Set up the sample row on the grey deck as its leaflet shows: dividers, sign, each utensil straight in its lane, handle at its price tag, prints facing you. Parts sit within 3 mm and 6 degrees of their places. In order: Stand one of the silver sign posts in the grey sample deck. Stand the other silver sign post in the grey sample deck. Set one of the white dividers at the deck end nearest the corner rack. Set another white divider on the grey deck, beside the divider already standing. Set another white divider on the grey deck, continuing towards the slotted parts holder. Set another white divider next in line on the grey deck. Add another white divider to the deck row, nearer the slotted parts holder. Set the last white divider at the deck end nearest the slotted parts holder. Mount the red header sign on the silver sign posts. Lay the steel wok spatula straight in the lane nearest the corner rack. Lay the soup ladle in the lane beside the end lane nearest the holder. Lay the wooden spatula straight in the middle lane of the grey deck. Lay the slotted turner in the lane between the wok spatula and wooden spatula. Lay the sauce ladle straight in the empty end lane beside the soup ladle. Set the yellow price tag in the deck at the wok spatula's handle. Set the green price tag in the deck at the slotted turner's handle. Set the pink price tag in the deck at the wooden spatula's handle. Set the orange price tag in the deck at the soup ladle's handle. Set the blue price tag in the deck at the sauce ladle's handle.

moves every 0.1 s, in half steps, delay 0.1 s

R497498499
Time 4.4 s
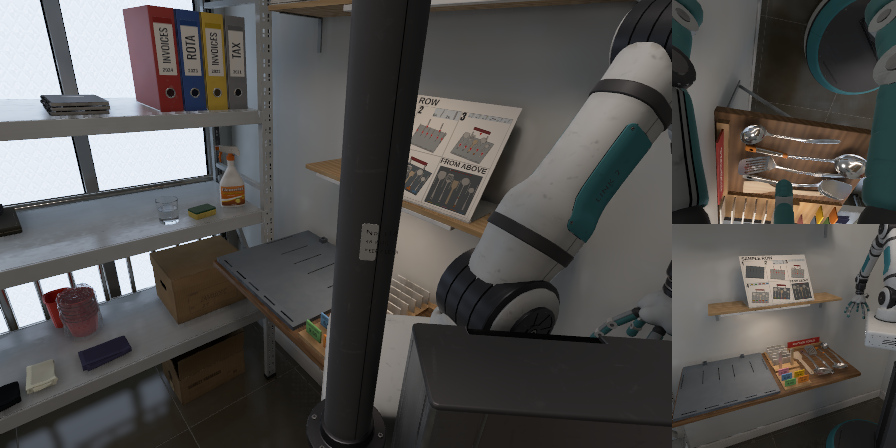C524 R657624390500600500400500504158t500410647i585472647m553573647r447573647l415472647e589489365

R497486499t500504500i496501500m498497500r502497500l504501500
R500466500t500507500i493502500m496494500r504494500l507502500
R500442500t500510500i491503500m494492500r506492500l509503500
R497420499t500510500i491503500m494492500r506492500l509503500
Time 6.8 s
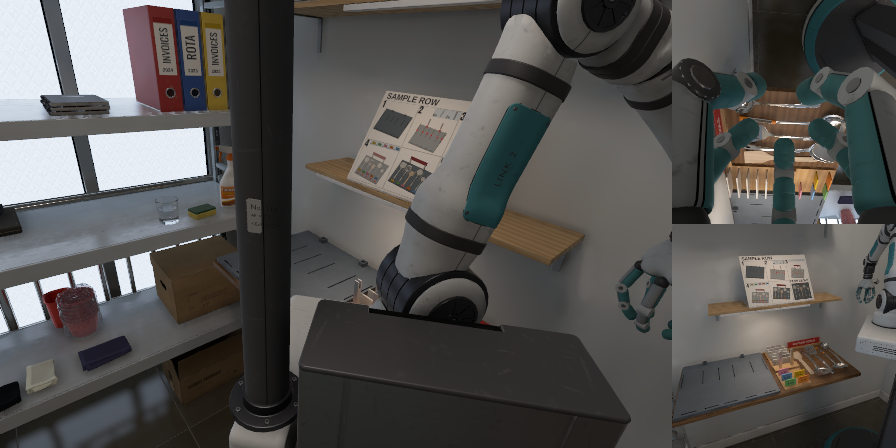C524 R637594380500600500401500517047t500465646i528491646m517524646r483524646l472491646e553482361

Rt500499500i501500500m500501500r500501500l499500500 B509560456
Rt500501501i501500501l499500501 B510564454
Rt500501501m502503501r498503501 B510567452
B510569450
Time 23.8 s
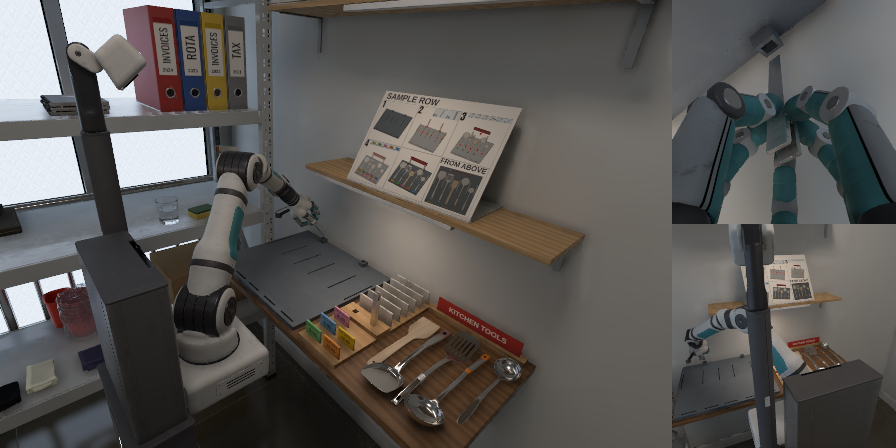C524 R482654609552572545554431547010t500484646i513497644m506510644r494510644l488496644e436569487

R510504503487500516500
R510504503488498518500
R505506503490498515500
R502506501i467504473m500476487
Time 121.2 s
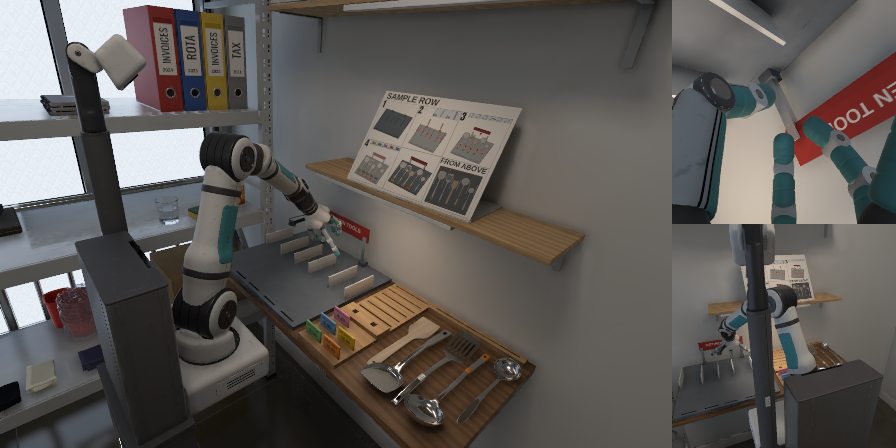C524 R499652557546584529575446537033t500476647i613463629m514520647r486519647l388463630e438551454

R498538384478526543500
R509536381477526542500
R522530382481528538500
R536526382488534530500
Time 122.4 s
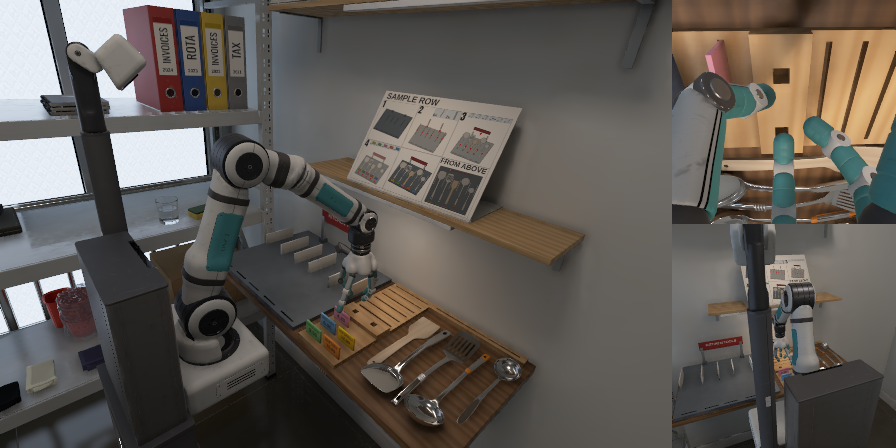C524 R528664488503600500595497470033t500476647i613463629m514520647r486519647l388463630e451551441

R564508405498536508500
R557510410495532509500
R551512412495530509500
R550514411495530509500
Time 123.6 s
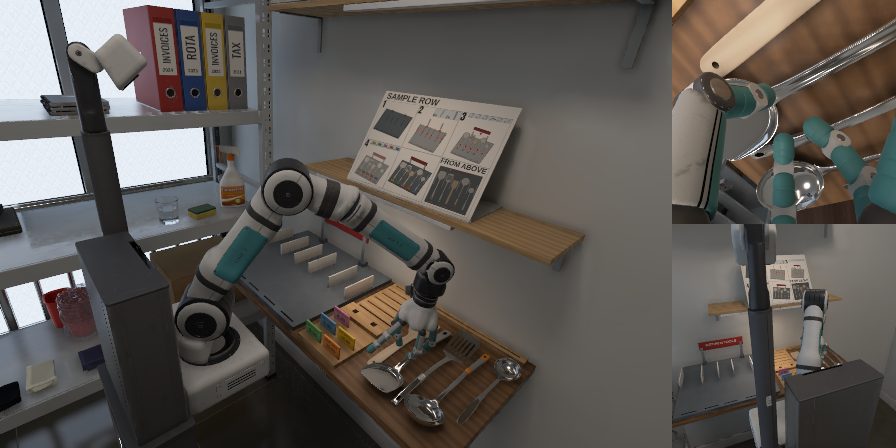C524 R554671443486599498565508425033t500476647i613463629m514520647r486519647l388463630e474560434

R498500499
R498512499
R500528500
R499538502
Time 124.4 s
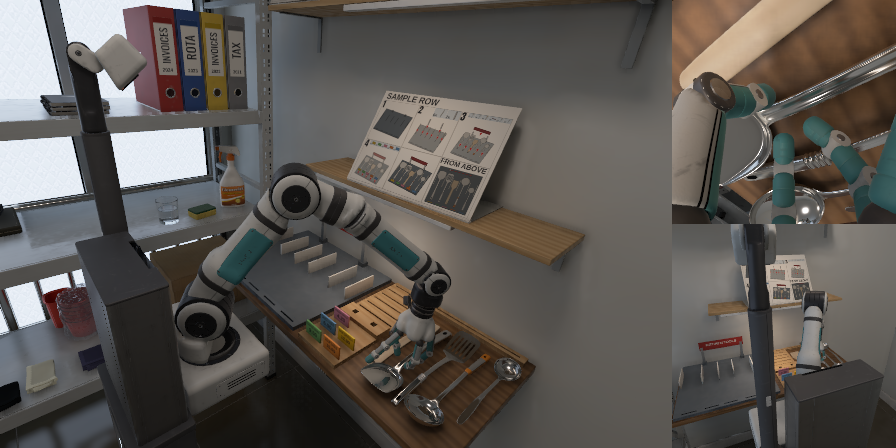C524 R554682444486599497565507425033t500476647i613463629m514520647r486519647l388463630e479563435

hold
hold
Rt500501500m499499500r501499500
Rt500505500m497496500r503496500
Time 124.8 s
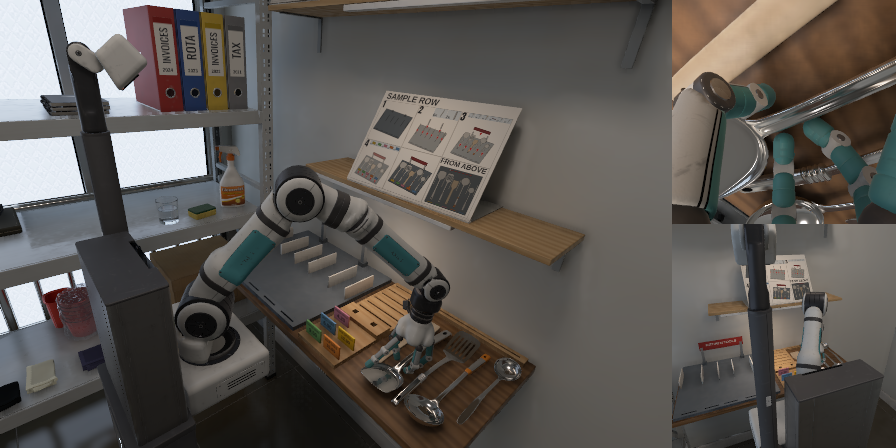C524 R554684444486599497565507425032t500476647i613463629m514520647r486519647l388463630e480564435

Rt500505500
Rt500505500m497496500r504495500
Rt500505500m497496500r504495500
Rt500505500m497496500r504495500
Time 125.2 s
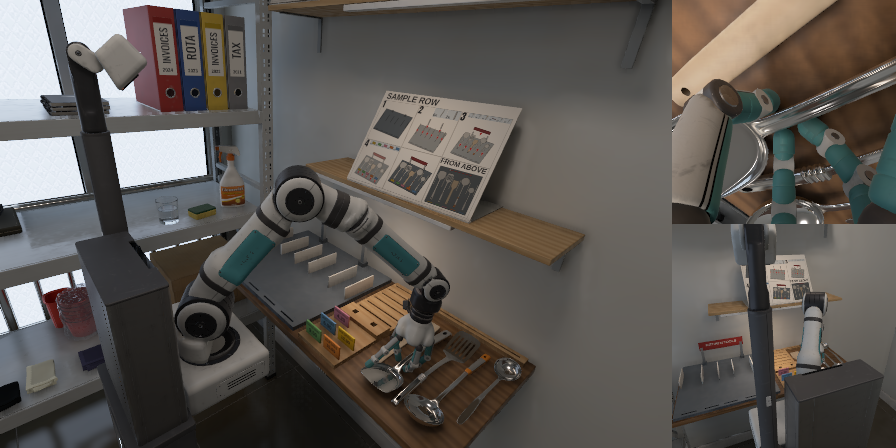C524 R554684444486599497565507425020t500482647i613463629m511515647r490514647l388463630e480564435

Rt500505500m497495500r504494499
Rt500500499m497495500r501498499
Rt500504497i500500501m498498498r502496497
Rt500508496i498501502m497496497r504494496l502501501
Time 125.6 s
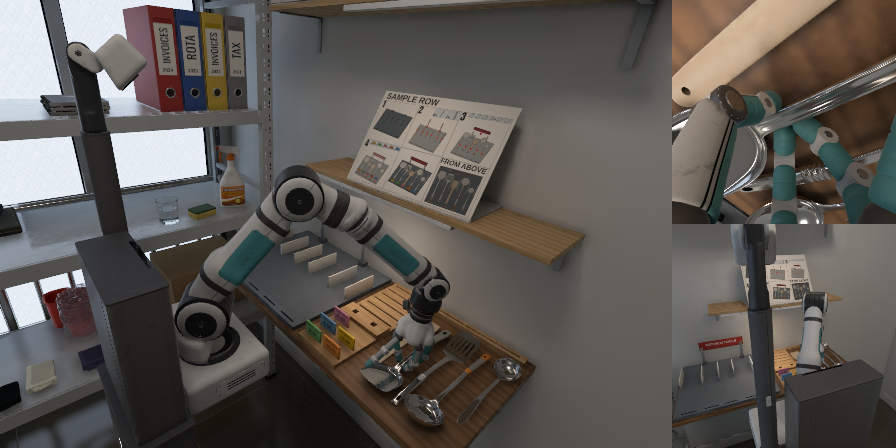C524 R554684444486599497565507425015t500483647i613463629m508512648r491513647l388463630e480564435

Rt500511494i494502505m497495495r505492495l505502505
Ri494502505m497494496l507503506
Rt500510495i494502505l507502505
Rt500509496i494502505m497493496r503491496l506502504
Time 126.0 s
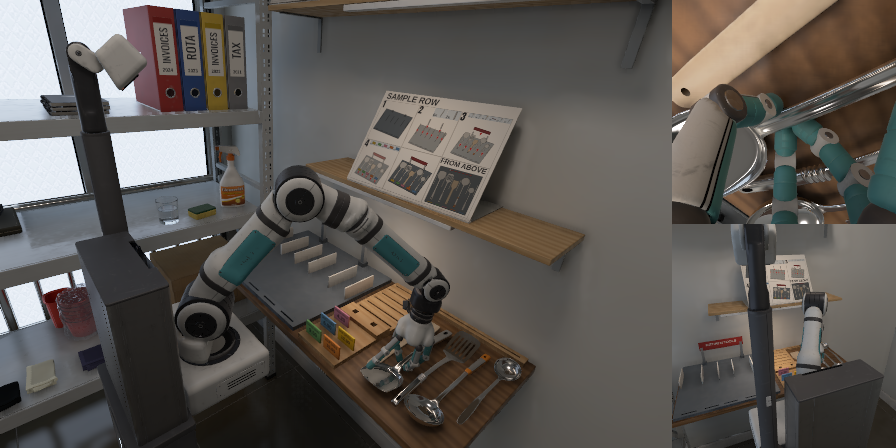C524 R554684444486599497565507425014t500485646i608465633m508512646r493513647l394466636e480564435

Ri494502505l506502504
Ri494502504l507502504
Ri494502504l507502504
R497498501i493502504l507502504
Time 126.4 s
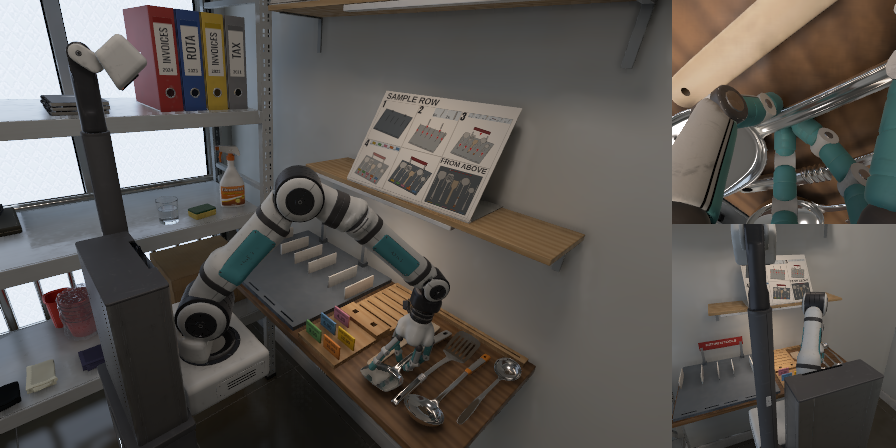C524 R554684444486599497565507425014t500485647i600468639m508512646r492512647l403468641e480564435

R496498503t500510495i493502504l507502504
Ri493502504m498493497r502491496
hold
Ri496501502
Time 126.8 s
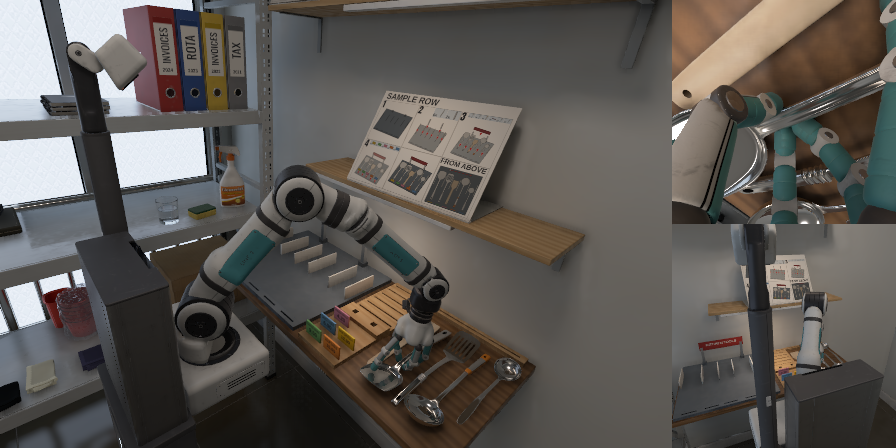C524 R554684444486599497565507425014t500485647i592470644m508512646r492512647l410471645e480564435

hold
R498492499
R498478499
R498460499
R498440499
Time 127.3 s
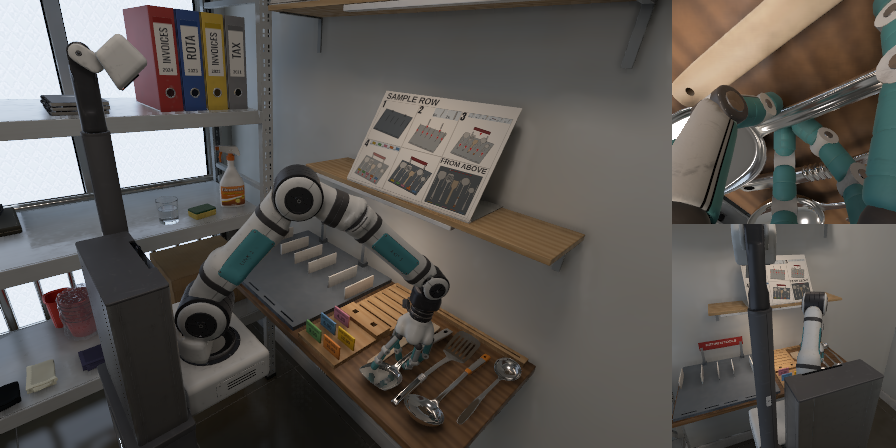C524 R554682444486599497565507425014t500484647i590471645m508512647r492512647l410471645e478562435

R494434503500496500500
R484440516500488500500
R470454538500478500500
R452474562502464501500
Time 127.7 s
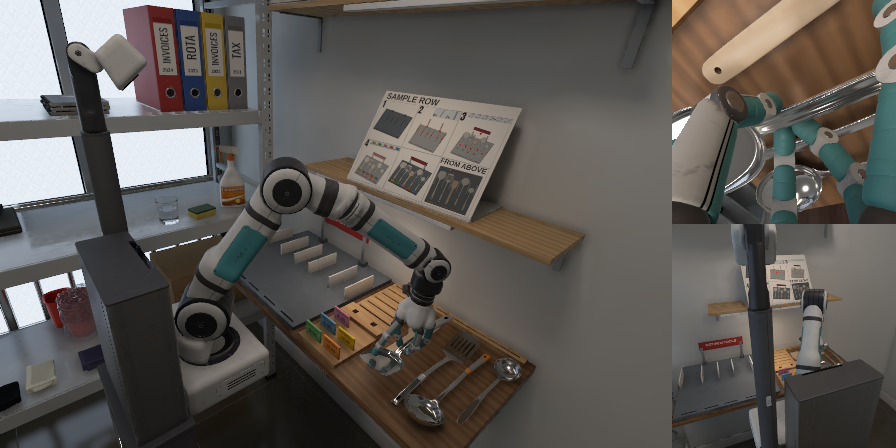C524 R552670445486599496568507427014t500484647i590471645m508512647r492512647l410471645e472559435

R436490579501454503500
R429494586501448503500
R428494588502446501500
R428494588502446501500
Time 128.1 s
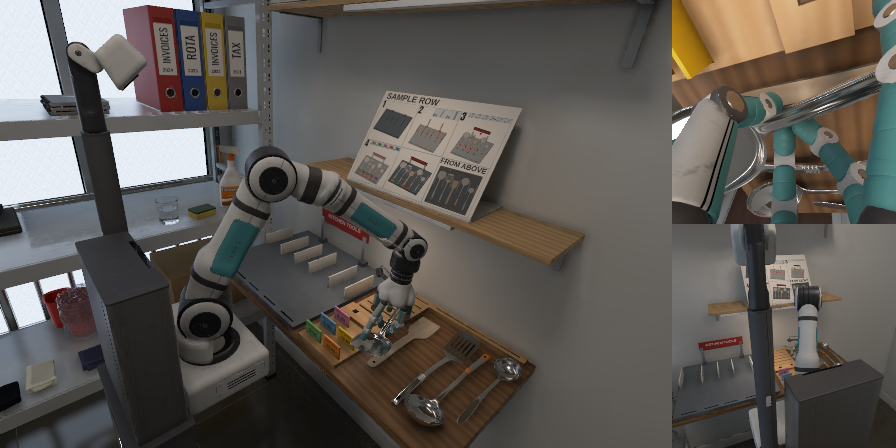C524 R538667464488599492590508458014t500484647i590471645m508512647r492512647l410471645e461554441

R428494588501446503500t500510494m499493496r501491496
R428494588501446503500
R428494588502446501500
R429494582502444501500
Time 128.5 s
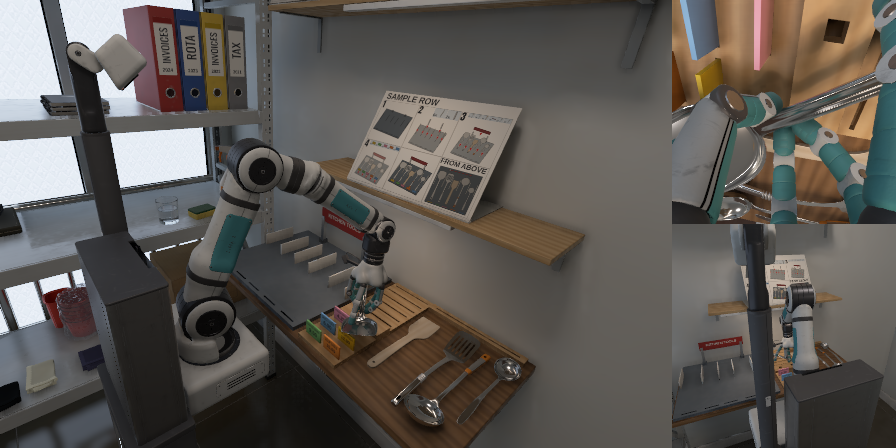C524 R522666483491599487600508497014t500484647i590471645m508512646r492512647l410471645e453552445

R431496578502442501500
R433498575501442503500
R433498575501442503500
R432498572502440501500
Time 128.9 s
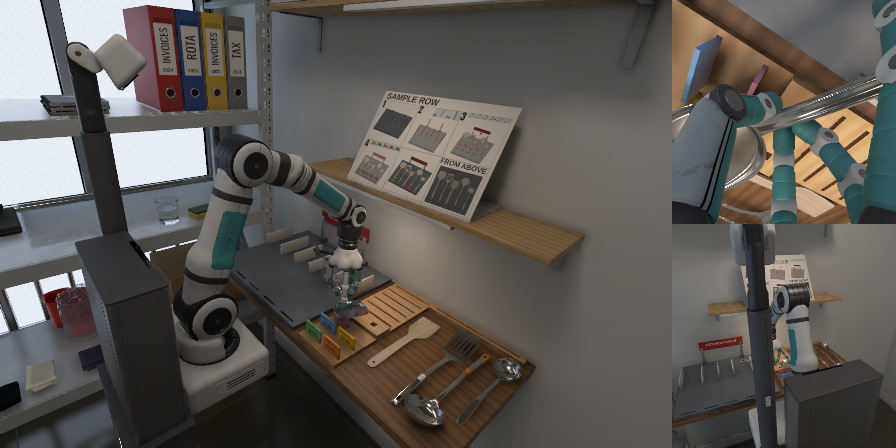C524 R508666501497599484591509540014t500484647i590471645m508512646r492512647l410471645e447551449

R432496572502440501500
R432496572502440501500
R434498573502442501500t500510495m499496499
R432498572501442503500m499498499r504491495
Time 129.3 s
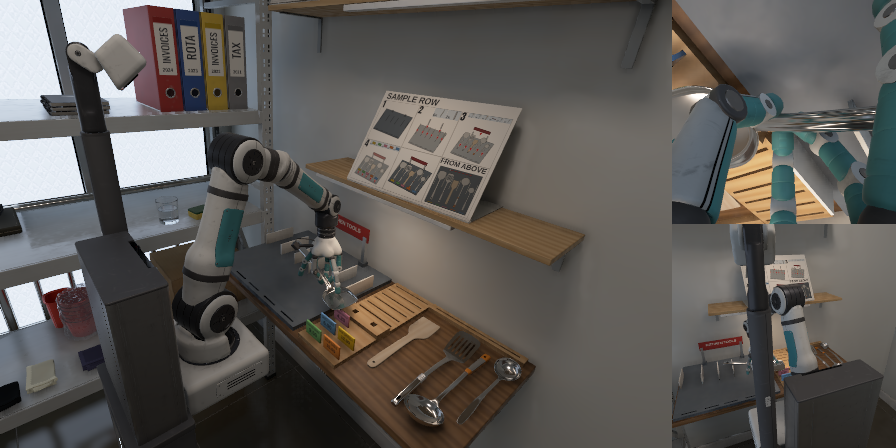C524 R493666517504599485564509576011t500486646i590471645m508507644r490512648l410471645e443552454

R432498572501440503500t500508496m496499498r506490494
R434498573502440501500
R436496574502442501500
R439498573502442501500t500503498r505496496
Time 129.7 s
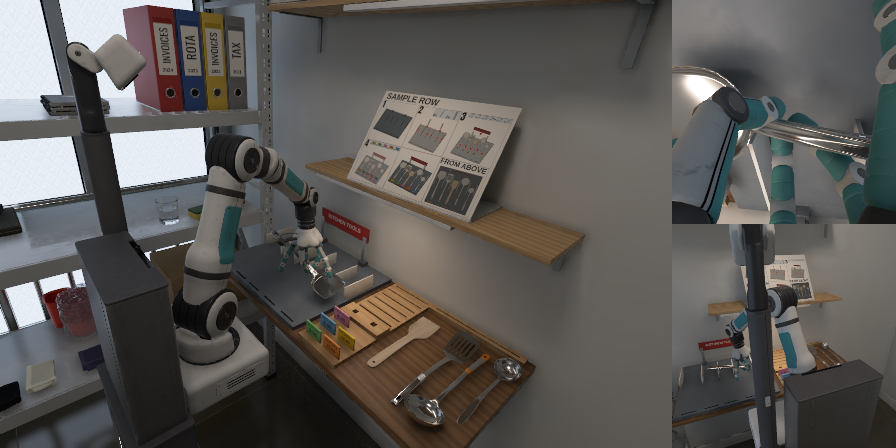C524 R480666532509599487529510595004t500490644i590471645m506507643r492508646l410471645e440553459

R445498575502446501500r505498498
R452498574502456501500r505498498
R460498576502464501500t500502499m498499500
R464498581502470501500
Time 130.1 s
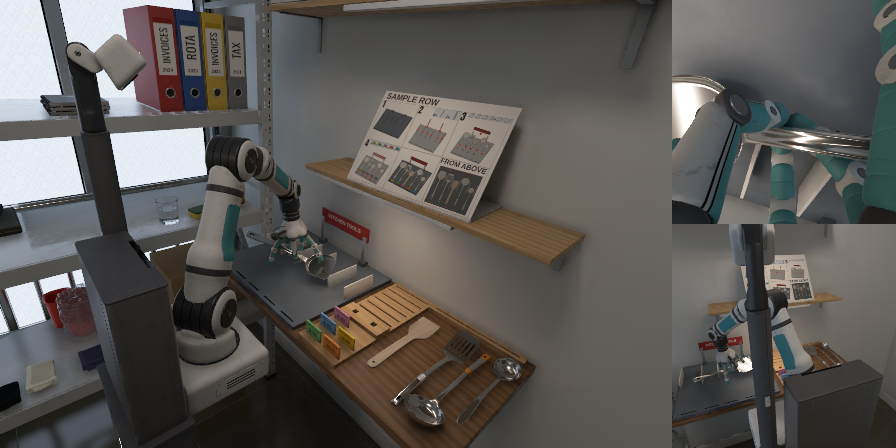C524 R467666551513599492487510599002t500492643i590471645m506507643r494506645l410471645e437557470

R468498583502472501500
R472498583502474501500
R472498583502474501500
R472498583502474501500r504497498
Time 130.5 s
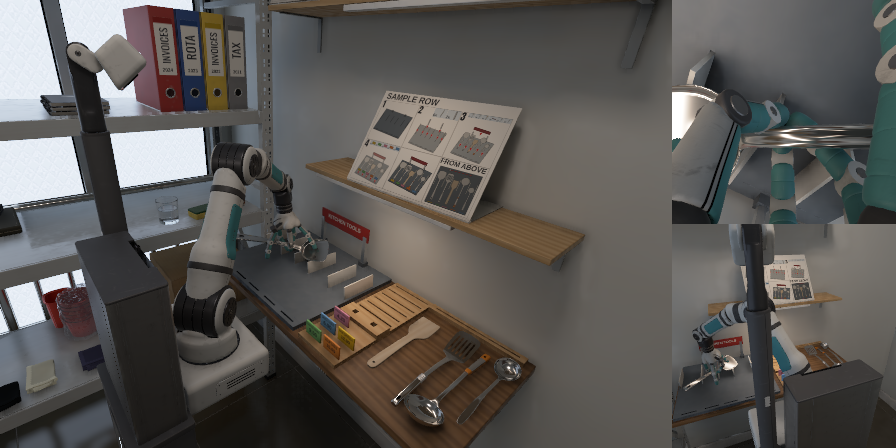C524 R461666570514599495467510594001t500492643i590471645m507506644r494506645l410471645e436565482

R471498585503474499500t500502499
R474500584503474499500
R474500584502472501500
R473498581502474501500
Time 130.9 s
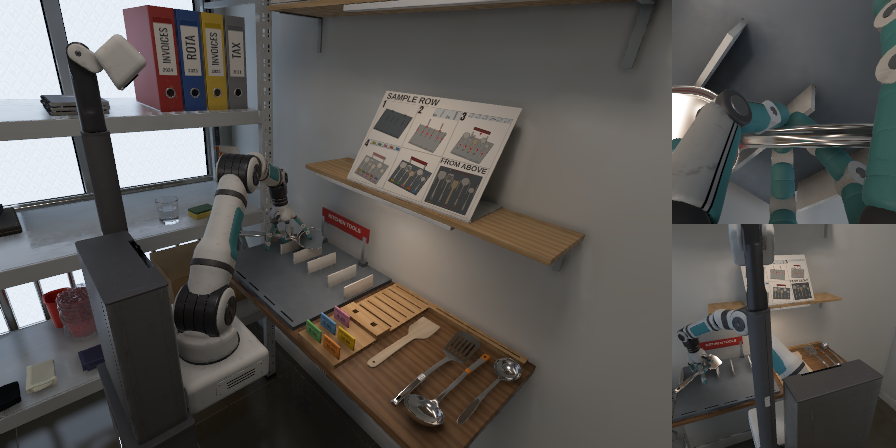C524 R455667587515599498451509587001t500492643i590471645m507506644r494506645l410471645e435573491

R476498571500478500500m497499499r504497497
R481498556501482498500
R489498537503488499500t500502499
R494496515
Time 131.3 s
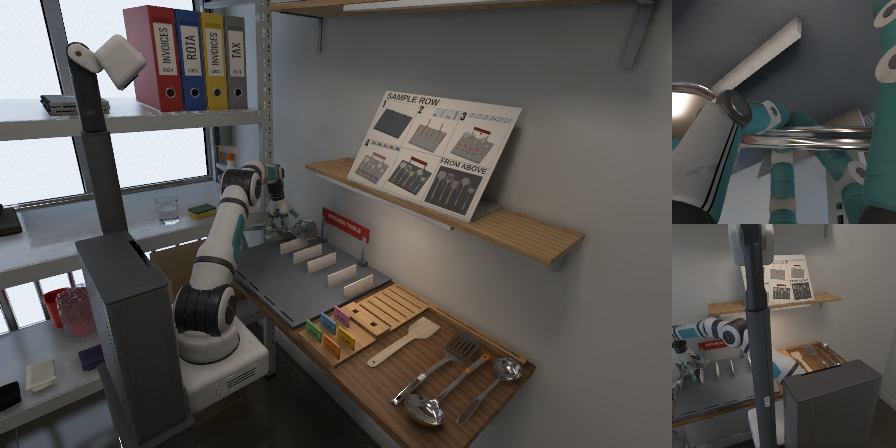C524 R450667603515599499437510577001t500493643i590471645m507506644r494506645l410471645e433587502

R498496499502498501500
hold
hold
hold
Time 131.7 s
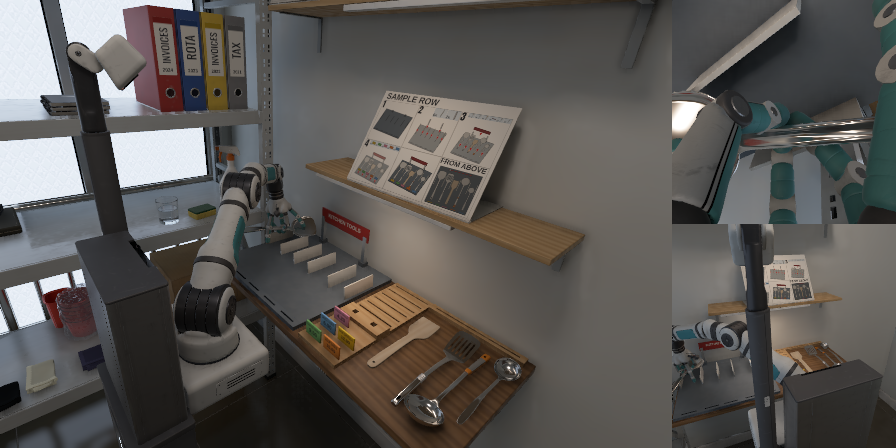C524 R449667605515599501435509575000t500493643i590471645m507506644r494506645l410471645e433589504

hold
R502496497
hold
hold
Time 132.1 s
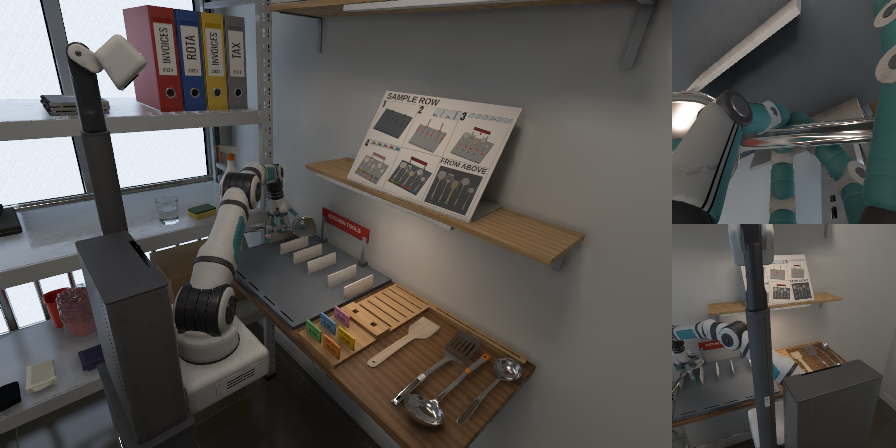C524 R450667605515599501435509575000t500493643i590471645m507506644r494506645l410471645e433589504

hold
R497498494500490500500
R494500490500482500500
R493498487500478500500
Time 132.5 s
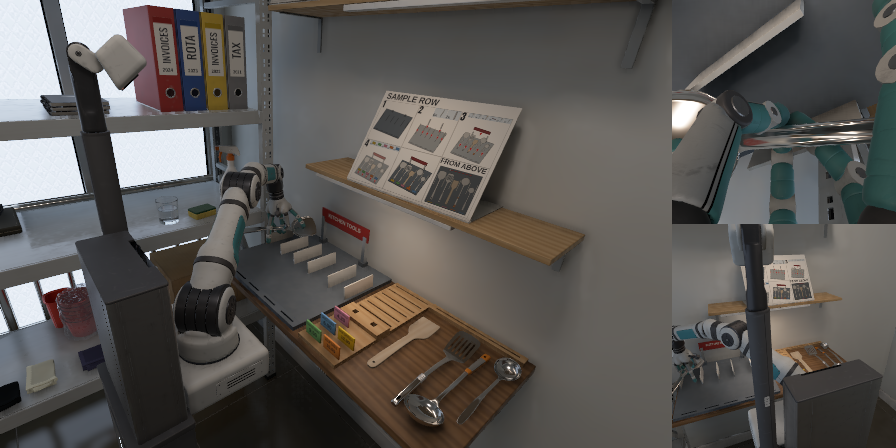C524 R449667605515599501431509572000t500493643i590471645m507506644r494506645l410471645e433588503

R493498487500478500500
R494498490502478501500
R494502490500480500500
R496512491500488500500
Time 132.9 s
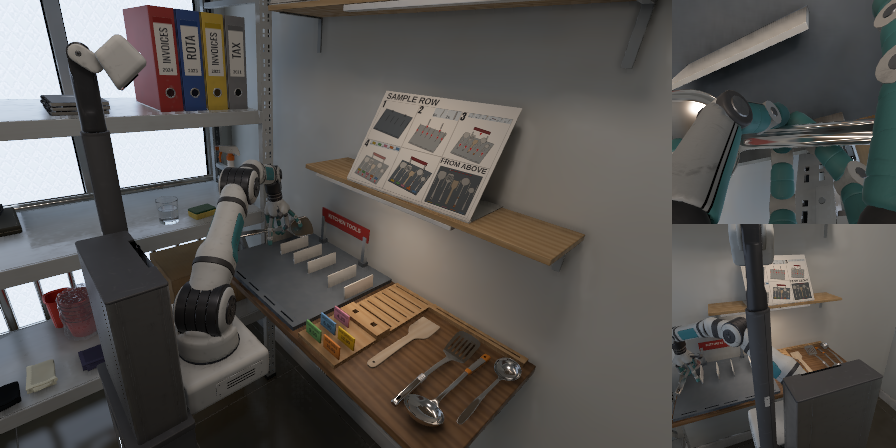C524 R448668603514599504419509558000t500493643i590471645m507506644r494506645l410471645e433584500

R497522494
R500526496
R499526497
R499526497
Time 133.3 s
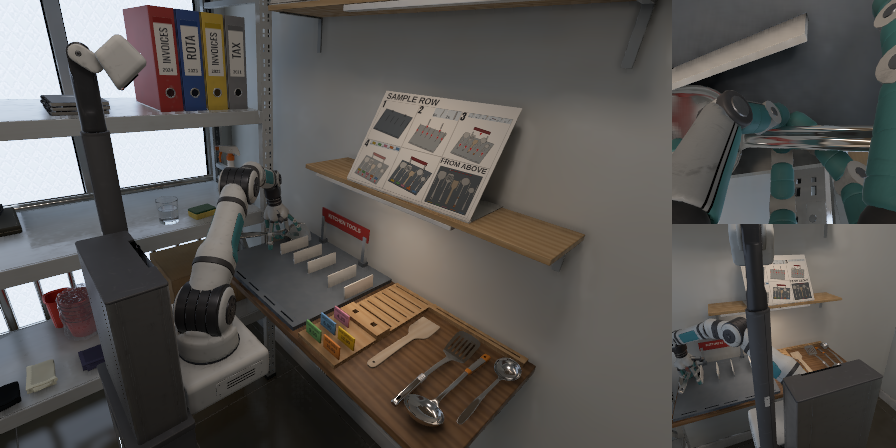C524 R448673602514599504418509557000t500493643i590471645m507506644r494506645l410471645e433584501

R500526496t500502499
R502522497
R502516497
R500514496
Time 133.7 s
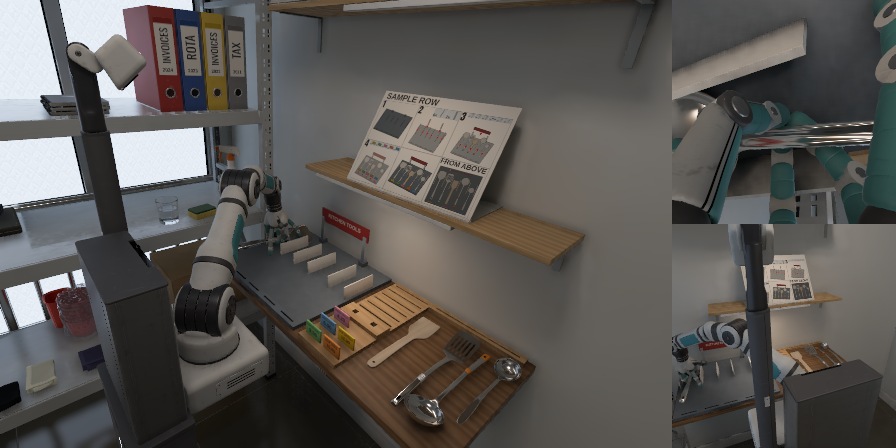C524 R448680602514599504418509557000t500493643i590471645m507506644r494506645l410471645e433586502

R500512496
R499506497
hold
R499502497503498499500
